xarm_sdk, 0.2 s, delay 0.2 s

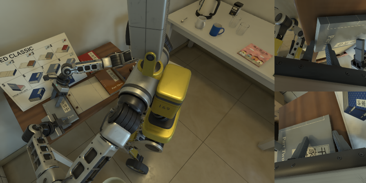R 535 157 30, 17 68 -71, 88 -43 -19, 66. L 393 236 28, -1 -64 -77, 78 -48 39, 30. Base. Camera -48 419 821, 17 -55 -82, -92 -38 6
right.set_servo_cartesian([534.8, 156.7, 30.2, -164.8, -42.2, 53.6])
right.set_gripper_position(508)
left.set_servo_cartesian([393.5, 236.3, 27.9, 153.0, 30.7, 43.8])
left.set_gripper_position(235)
base.move(0.0, 0.0, 0.0)

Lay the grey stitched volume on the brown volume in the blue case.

right.set_servo_cartesian([525.2, 165.0, 48.1, -162.9, -42.0, 53.4])
right.set_gripper_position(487)
left.set_servo_cartesian([401.3, 232.2, 47.8, 150.9, 29.9, 43.3])
left.set_gripper_position(215)
